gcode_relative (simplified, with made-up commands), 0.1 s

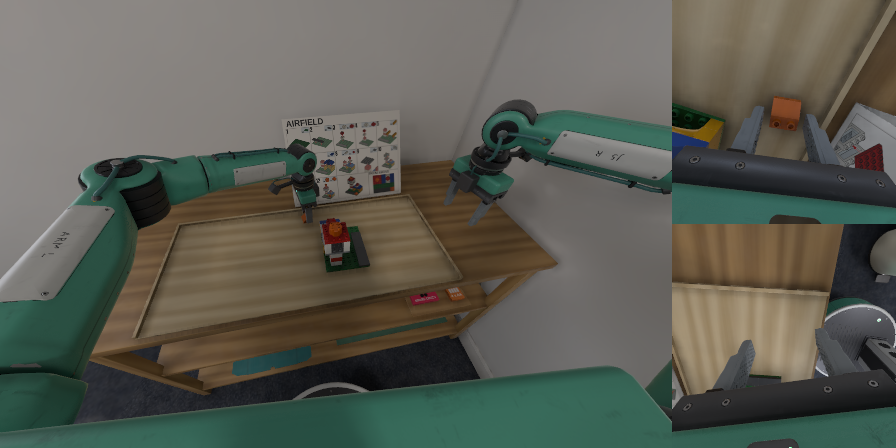R 513 -352 190, 0 1 -100, -94 -33 0, 70. L 698 41 31, -1 0 -100, 96 26 -1, 46. Base. Camera 136 -9 570, 68 -6 -73, -9 -100 0

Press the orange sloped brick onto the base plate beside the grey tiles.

G4 P0
